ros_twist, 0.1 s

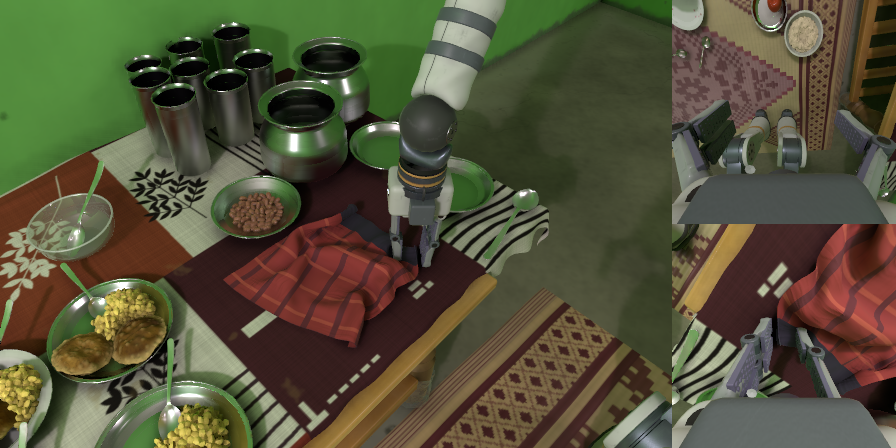R 161 -479 20, 0 0 -100, 79 -62 0, 30. L 337 -65 131, 0 0 -100, 0 -100 0, 120. Camera 553 -131 612, -40 -56 -72, -80 60 -2

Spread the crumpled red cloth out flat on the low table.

right_twist: {linear: {x: 0.000, y: 0.000, z: 0.000}, angular: {x: 0.00, y: 0.00, z: 0.00}}
right_gripper: {position: 0.000}
left_twist: {linear: {x: 0.000, y: 0.000, z: 0.000}, angular: {x: 0.00, y: 0.00, z: 0.00}}
left_gripper: {position: 0.120}
